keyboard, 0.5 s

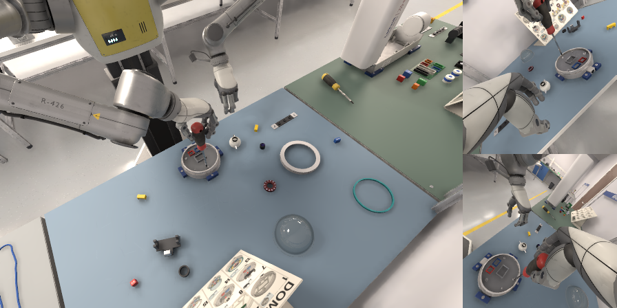R -114 493 435, 0 100 -1, 79 0 61, 26, tips 15 28 134, 25 69 135, 7 71 135, -11 65 132. L -49 611 674, 0 100 0, -40 0 92, 42, tips 14 -22 134, 26 -80 135, 7 -80 135, -11 -44 71. Base. Camera 705, -3 81 59, 100 4 0

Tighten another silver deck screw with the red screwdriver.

R> r1 s2 q59 x15 L> d1 w1 x1
